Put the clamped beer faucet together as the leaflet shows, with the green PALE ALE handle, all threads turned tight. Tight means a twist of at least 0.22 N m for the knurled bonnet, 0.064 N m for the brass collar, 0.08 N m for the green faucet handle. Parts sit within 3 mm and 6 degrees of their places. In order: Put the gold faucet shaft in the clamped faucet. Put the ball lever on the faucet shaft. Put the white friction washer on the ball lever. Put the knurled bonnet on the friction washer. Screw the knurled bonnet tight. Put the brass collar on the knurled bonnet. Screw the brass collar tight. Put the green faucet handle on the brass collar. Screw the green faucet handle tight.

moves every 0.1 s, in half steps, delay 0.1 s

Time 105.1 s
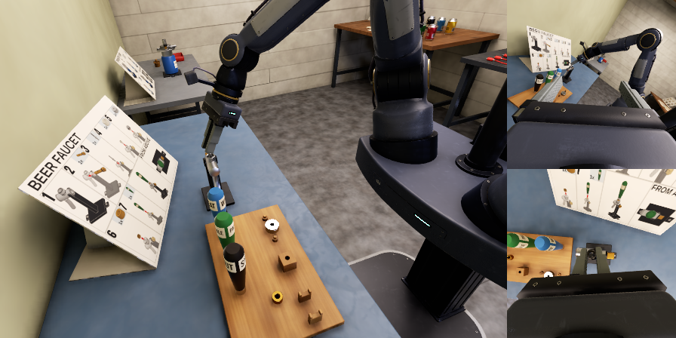C536 R467587390458588478453500588016e553488392 L561532297440507580570456556110e644483293

R502508502
R502502502
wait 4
R502498502500500500512
hold
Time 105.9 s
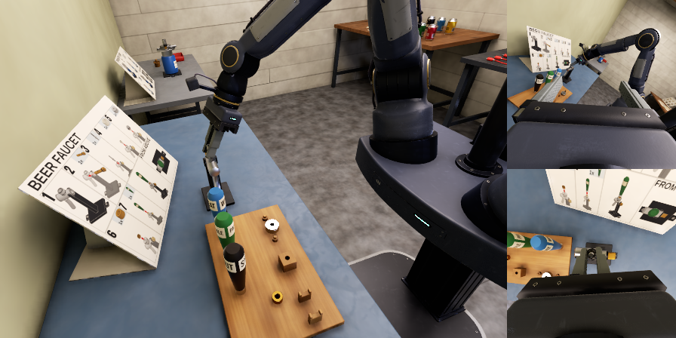C536 R467589390457588478453500588016e552489392 L561532297441507580570456556110e644483293

hold
hold
R500496502
R500478502
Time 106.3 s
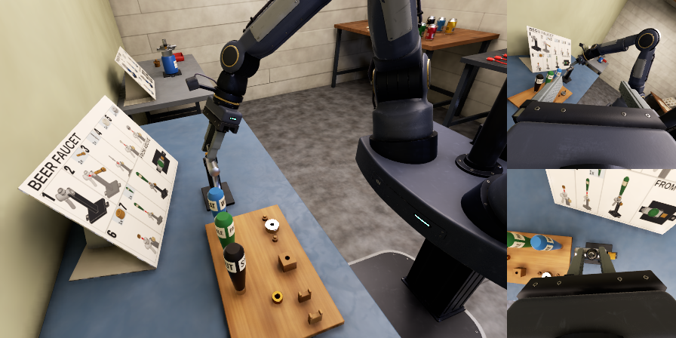C536 R467589390458588478453500588028e552489392 L561532297441507580570456556110e644483293

R502458500500500500521
R506444497504494502500
R512446495512484503500
R512464495526464506500
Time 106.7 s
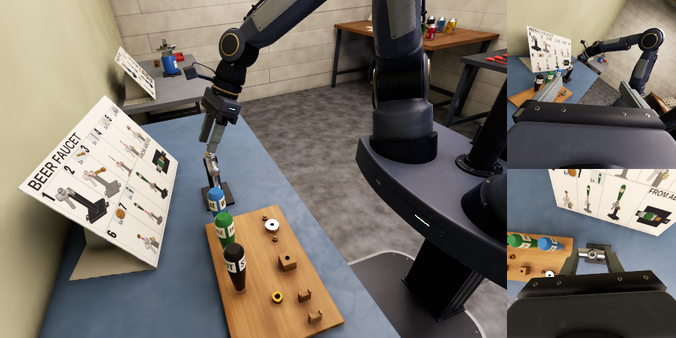C536 R467582389457588478452499588049e556487392 L561532297441507580570456556110e644483293

R510486497537448509500
R508502497543440510500
R510504497545436510500
R512506495545434510500e511502485
